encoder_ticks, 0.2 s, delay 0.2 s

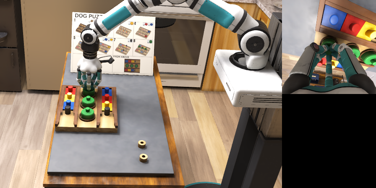R joints 13 58 74 0 48 -67, 694 -147 91, 1 0 -100, 60 80 0, 13, tips 0 -14 146, 13 -4 146, 8 11 146, -9 12 146, -14 -5 146. Torso joints 839. Base. Camera 668 1356 1033, -12 -83 -54, -99 8 9
2197,2708,2887,2050,2593,1290,13,0,-14,146,13,-4,146,8,11,146,-9,12,146,-14,-5,146,839,0,0,2048

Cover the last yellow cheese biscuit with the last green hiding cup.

2198,2712,2885,2050,2591,1290,13,0,-15,146,14,-4,146,8,11,145,-9,13,146,-15,-5,146,839,0,0,2048
